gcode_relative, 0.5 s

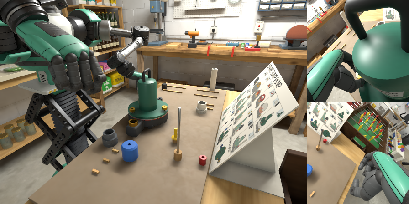R 536 -360 1124, 0 1 -100, 100 7 0, 14, tips 18 26 107, 17 68 108, 7 43 74, -10 41 66, -22 39 60. L 436 113 913, 18 -1 -98, -52 -85 -9, 19, tips 14 -27 124, 24 -61 125, 7 -61 126, -10 -40 66, -21 -39 60. Base. Camera 793 -582 1254, -38 82 -43, 91 41 -3

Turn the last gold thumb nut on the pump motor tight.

T1 G91 G1 X0.0 Y0.0 Z0.0 A0.0 B0.0 C0.0 S14.3
T2 G91 G1 X1.2 Y-0.5 Z-0.1 A-0.1 B0.0 C-40.6 S0.5
T2 M100 (thumb) 2.0 -17.0 -5.6
T2 M100 (index) -1.9 9.2 -3.6
T2 M100 (middle) -1.1 6.9 -4.5
T2 M100 (ring) 0.0 0.0 -3.9
T2 M100 (little) 0.7 -0.5 -4.0
